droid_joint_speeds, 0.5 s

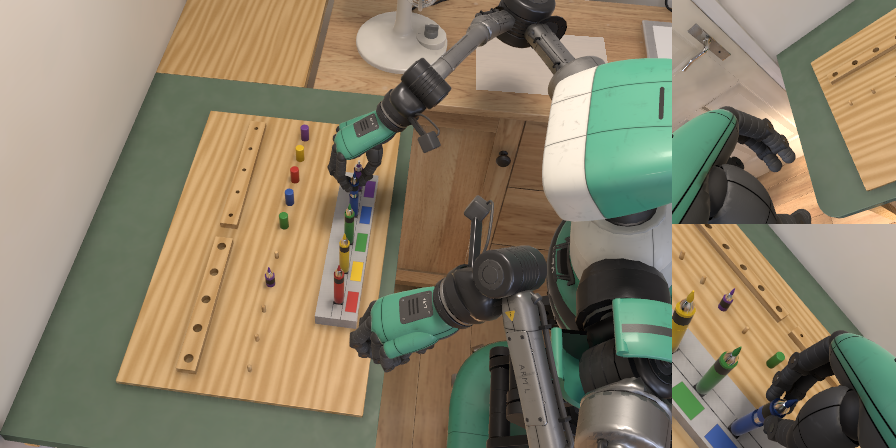R joints 109 66 -79 131 -108 71 -132, 487 -139 126, 5 3 -100, 94 34 6, 8, tips 15 34 125, 24 58 125, 7 56 126, -10 43 56, -22 42 51. L joints 137 76 -70 132 97 -106 62, 381 248 279, 0 -1 -100, -99 -15 1, 42, tips 15 -18 124, 23 -75 125, 6 -75 125, -10 -40 66, -21 -39 59. Torso joints 149. Base. Camera 387 698 1121, 9 -59 -80, -99 -15 0

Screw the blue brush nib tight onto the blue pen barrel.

[-0.01, 0.00, 0.00, 0.01, -0.01, -0.01, 0.00, 1.00, 0.000, 0.003, -0.002, 0.000, 0.000, 0.000, 0.000, -0.002, -0.001, 0.000, 0.000, 0.000, 0.000, 0.000, 0.000, 0.00, 0.00, 0.00, 0.00, 0.00, 0.00, 0.00, 0.56, 0.000, 0.000, 0.000, 0.000, 0.000, 0.000, 0.000, 0.000, 0.000, 0.000, 0.000, 0.000, 0.000, 0.000, 0.000, 0.000, 0.000, 0.000, 0.000]
